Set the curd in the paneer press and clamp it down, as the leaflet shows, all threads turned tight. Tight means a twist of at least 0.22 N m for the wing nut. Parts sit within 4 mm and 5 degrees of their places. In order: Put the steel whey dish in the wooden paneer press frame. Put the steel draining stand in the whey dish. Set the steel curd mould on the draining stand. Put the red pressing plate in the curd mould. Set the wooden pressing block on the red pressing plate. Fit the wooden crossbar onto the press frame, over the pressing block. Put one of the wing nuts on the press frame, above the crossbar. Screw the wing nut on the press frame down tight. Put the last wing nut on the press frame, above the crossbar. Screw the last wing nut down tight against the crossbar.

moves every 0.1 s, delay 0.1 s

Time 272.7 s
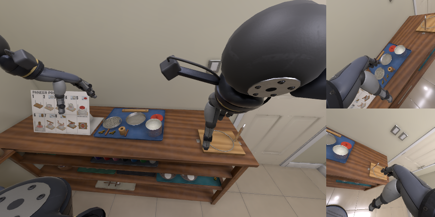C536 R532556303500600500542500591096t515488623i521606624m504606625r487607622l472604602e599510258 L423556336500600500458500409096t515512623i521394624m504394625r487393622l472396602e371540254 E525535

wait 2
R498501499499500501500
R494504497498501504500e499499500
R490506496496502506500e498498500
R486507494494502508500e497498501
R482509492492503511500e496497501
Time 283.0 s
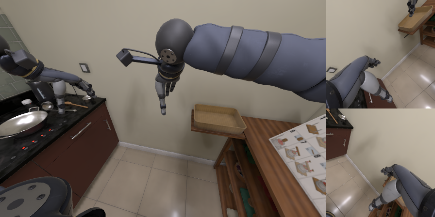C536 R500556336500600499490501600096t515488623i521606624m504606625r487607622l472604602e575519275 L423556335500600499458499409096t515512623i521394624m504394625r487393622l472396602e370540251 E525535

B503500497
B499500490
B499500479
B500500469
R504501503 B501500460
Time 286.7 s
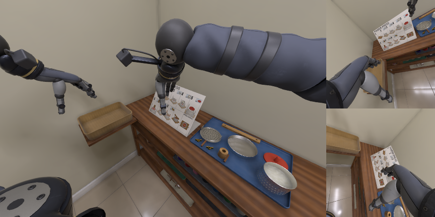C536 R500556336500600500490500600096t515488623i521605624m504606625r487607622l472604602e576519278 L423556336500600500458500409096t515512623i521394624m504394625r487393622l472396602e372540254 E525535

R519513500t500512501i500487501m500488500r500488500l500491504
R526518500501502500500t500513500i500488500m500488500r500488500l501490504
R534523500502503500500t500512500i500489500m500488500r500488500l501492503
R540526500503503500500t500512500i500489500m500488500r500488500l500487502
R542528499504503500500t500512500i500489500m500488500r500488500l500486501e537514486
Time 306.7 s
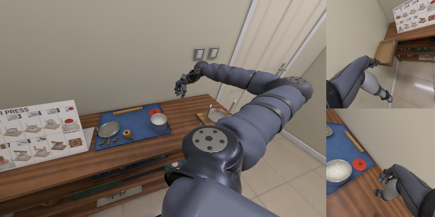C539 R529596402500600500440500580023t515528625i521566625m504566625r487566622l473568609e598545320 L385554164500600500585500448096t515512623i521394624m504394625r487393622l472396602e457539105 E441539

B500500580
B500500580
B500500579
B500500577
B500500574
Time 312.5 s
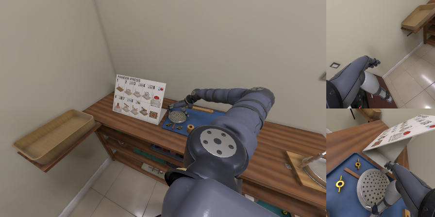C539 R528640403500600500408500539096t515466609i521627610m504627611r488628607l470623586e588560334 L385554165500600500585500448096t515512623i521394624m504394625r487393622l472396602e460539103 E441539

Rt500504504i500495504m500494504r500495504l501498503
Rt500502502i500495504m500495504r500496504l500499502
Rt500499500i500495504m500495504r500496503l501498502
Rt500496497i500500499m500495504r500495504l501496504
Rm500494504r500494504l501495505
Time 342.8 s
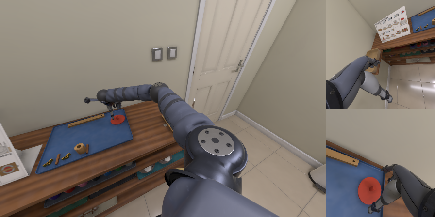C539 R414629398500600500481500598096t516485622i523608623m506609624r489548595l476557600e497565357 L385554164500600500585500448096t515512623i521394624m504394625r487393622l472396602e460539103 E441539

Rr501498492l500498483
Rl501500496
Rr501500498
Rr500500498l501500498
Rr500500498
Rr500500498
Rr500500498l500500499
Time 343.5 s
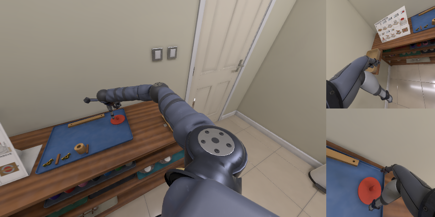C539 R414629398500600500481500598096t515488623i523606624m506606625r490540568l479538561e497565357 L385554164500600500585500448096t515512623i521394624m504394625r487393622l472396602e460539103 E441539

Rt500504501i500496501m500498500l500501499
R501503500t500514501i500487501m500490500
R502507500t500516501i500485501m500488500
R502513500t499513500i501488500m500488500
R502518500t499512500i501489500m500488500
R501519500t500514500i500488500m500488500
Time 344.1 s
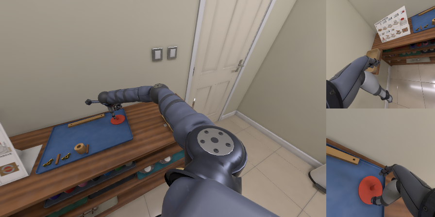C539 R415633399500600500481500598071t515505624i524590625m506593625r490540567l479539560e497567357 L385554164500600500585500448096t515512623i521394624m504394625r487393622l472396602e460539103 E441539

R500516500t500508500i500488500m500488500
R500513500t500505500i500495500m500488500
R501510500t500503500i500495500m500495500
R501506500m500495500
R500503500t500503500i500497500
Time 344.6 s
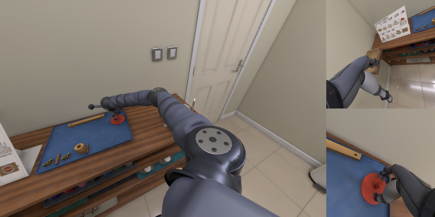C539 R415640398500600500481500598046t515516624i524577625m506577625r490540567l479539560e496571356 L385554164500600500585500448096t515512623i521394624m504394625r487393622l472396602e460539103 E441539

Rt500504499i500497499m500496499r500500499
Rt500500499i500499500m500499500
Rt500501500
hold
Rt500500501i500499500m500499500
Rt500504500i500495500m500495500
Rt500505500i500495500
Rt500505500i500495500m500495500
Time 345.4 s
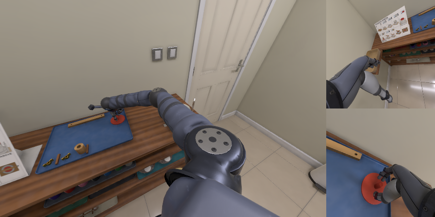C539 R415641398500600500481500598038t515520624i524573625m506573625r490540566l479539560e496571355 L385554164500600500585500448096t515512623i521394624m504394625r487393622l472396602e460539103 E441539

Rt500504500i500495500m500495500
Rt500504500i500495500m500495500
Rt500504500i500495500m500495500
Rt500504500i500495500m500495500
Rt500504500i500495500m500495500
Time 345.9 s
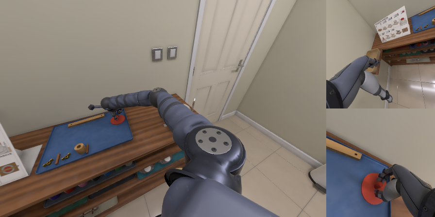C539 R415641399500600500481500598023t515527624i524564625m506565625r490540566l479539560e496571355 L385554164500600500585500448096t515512623i521394624m504394625r487393622l472396602e460539103 E441539

Rt500504500i500495500m500495500
Rt500504500i500494500m500495500
Rt500505500i500494500m500495500
Rt500501500i500497500m500499500
Rt500508497i499497498m500497498r500501499l500500499
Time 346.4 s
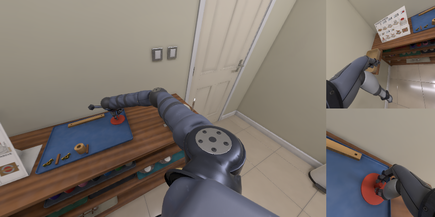C539 R415641399500600500481500598012t515531625i524557626m506558626r490540566l479539560e496571355 L385554164500600500585500448096t515512623i521394624m504394625r487393622l472396602e460539103 E441539

Rt501515495i498495497m500494496r500500497l500500497
R500501500t502519494i498493497m500492496
Ri498492497r500500497l501500497
R500499500r500500497l501501498
R500498500i498491497r500500497l501501498
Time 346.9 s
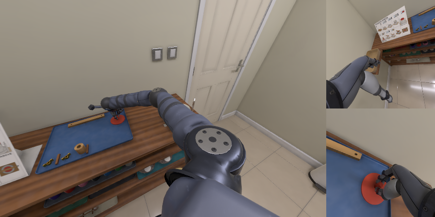C539 R415641399500600500481500598010t515533624i524557625m507558625r490540563l479539557e496571355 L385554164500600500585500448096t515512623i521394624m504394625r487393622l472396602e460539103 E441539

R500495500r500500497l500500498
R501491500e501492502
R503485500r500501497l500500498
R506478500
R515474500500501500500
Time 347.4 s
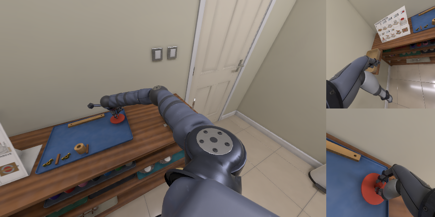C539 R416637398500600500481500598010t515533624i523557626m507558625r490540559l479540554e497569356 L385554164500600500585500448096t515512623i521394624m504394625r487393622l472396602e460539103 E441539

R524472500500502500500r499501498l500501498
R533472501500502500500
R540471501500502500500
R545472500499503500500r500502499l500501499
R547473500499503500500e546485505
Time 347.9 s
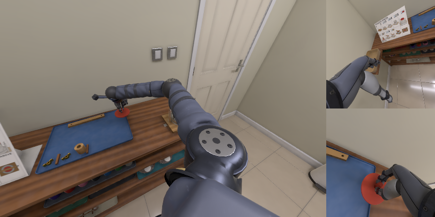C539 R430622399500600501484499599010t515533624i523557626m507558625r490541556l478541551e514562361 L385554164500600500585500448096t515512623i521394624m504394625r487393622l472396602e460539103 E441539

R547474501500503500500
R547474501500503499500
R547474501499503499500
R547474500499504500500
R547475500500504500500
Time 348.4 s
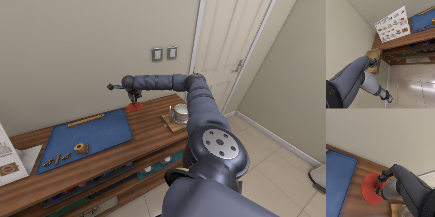C539 R456608399500600500490500599010t515533624i523557626m507558625r490543556l478542551e539557361 L385554164500600500585500448096t515512623i521394624m504394625r487393622l472396602e460539103 E441539

R547476501500504499500
R548478501500504499500
R550481500500503499500
R551485500499503500500
R552489501499504500500
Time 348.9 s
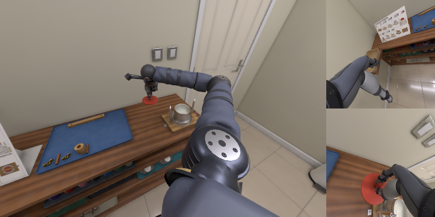C539 R482596399500600501497499600010t515533624i523557626m507558625r490543556l478542551e562557354 L385554164500600500585500448096t515512623i521394624m504394625r487393622l472396602e460539103 E441539

R553493501500504500500
R553497500500503500500e536509472
R553500500500503499500e534512471
R553501501500503499500e531512470
R550506501
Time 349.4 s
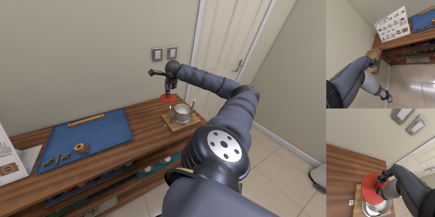C539 R511593399500600500503500600010t515533624i523557626m507558625r490543556l478542551e582561340 L385554164500600500585500448096t515512623i521394624m504394625r487393622l472396602e460539103 E441539

R545512500500502500500
R535519500500502500500
R523526500
R511526500500501499500e507505489
R503522500
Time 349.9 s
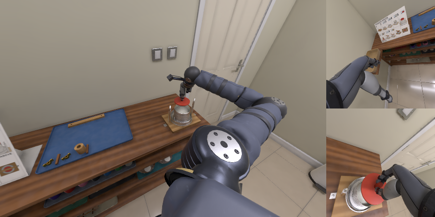C539 R533601399500600500507500600010t515533624i523557626m507558625r490543556l478542551e594565325 L385554164500600500585500448096t515512623i521394624m504394625r487393622l472396602e459539104 E441539

R500516501
R500510500
R500505500
R500503500
hold
